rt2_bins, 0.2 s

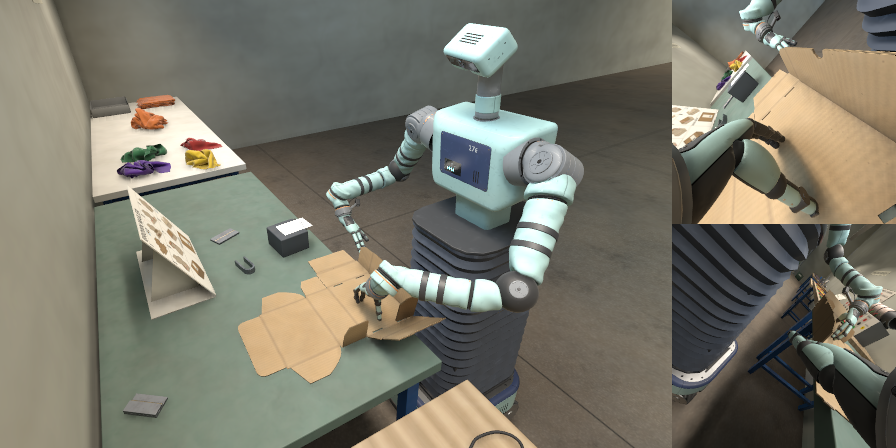R 273 -312 770, 1 6 -100, 15 99 6, 26, tips 47 87 63, 22 121 81, 4 129 86. L 429 32 798, -1 0 -100, -6 100 0, 79, tips 13 6 104, 17 -86 105, 3 -85 105. Base. Camera 907 751 1576, -41 -77 -50, -87 49 -4

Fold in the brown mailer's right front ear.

0 128 128 128 128 128 128 175 128 128 128 128 128 128 128 128 128 128 128 128 128 127 129 5 128 128 128 128 128 128 128 128 128 128 128 128
